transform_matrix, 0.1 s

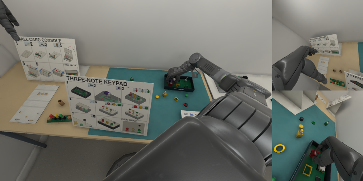R 352 -556 33, 0 0 -100, 69 73 0, 11, tips 16 27 125, 16 62 125, 7 45 63, -10 43 56, -22 42 51. L 603 58 467, 0 0 -100, -100 0 0, 96, tips 15 12 123, 21 -106 124, 4 -106 125, -13 -107 122, -28 -104 102. Base. Head -35 52. Camera 56 -47 644, 50 -35 -80, -57 -82 0
right matrix: -0.726 0.688 0.003 0.352 0.688 0.726 0.002 -0.556 -0.001 0.004 -1.000 0.033; gripper: 0.011; thumb: 0.016 0.027 0.125; index: 0.016 0.062 0.125; middle: 0.007 0.045 0.063; ring: -0.010 0.043 0.056; little: -0.022 0.042 0.051
left matrix: 0.000 -1.000 0.003 0.603 -1.000 0.000 0.004 0.058 -0.004 -0.003 -1.000 0.467; gripper: 0.096; thumb: 0.015 0.012 0.123; index: 0.021 -0.106 0.124; middle: 0.004 -0.106 0.125; ring: -0.013 -0.107 0.122; little: -0.028 -0.104 0.102
base: 0.000 0.000 0.000
head: -0.612 0.912

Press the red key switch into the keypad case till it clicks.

right matrix: -0.732 0.682 0.009 0.352 0.682 0.732 -0.001 -0.555 -0.008 0.005 -1.000 0.052; gripper: 0.025; thumb: 0.015 0.016 0.124; index: 0.015 0.075 0.125; middle: 0.007 0.044 0.070; ring: -0.010 0.042 0.060; little: -0.022 0.040 0.055
left matrix: 0.000 -1.000 0.003 0.603 -1.000 0.000 0.002 0.059 -0.002 -0.003 -1.000 0.467
